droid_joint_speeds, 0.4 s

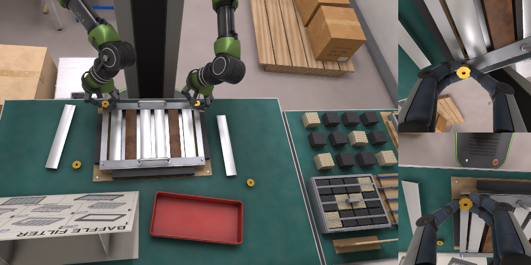R joints -38 -20 94 -34 -95 -57, 266 -153 56, -1 1 -100, -14 99 1, 14, tips 0 -16 145, 12 16 146, -12 14 146. L joints -1 -22 95 34 -93 60, 262 157 55, 0 2 -100, -47 -88 -2, 14, tips 0 17 144, 12 -14 146, -12 -15 146. Torso joints 840. Base. Camera 787 3 877, -44 16 -88, 9 99 14

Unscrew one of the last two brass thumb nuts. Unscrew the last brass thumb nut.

[0.05, -0.33, 0.19, -0.23, 1.37, -1.40, 1.00, 0.000, 0.000, 0.000, 0.000, 0.000, 0.000, 0.000, 0.000, 0.000, -0.11, -0.30, 0.17, 0.16, 1.38, 1.50, 1.00, 0.000, 0.000, 0.000, 0.000, 0.000, 0.000, 0.000, 0.000, 0.000, 0.000, 0.000, 0.000, 0.000]
